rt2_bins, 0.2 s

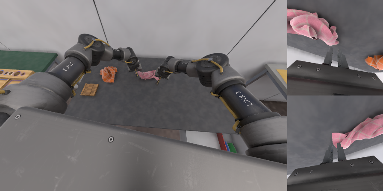R 696 -16 876, 52 5 -85, 7 99 10, 14. L 723 216 876, 52 10 -85, -31 95 -8, 17. Base. Head 12 60. Camera 115 14 1522, 49 10 -87, 21 -98 0

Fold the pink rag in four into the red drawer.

0 139 133 123 118 117 152 222 139 131 122 139 119 108 227 128 128 128 128 128
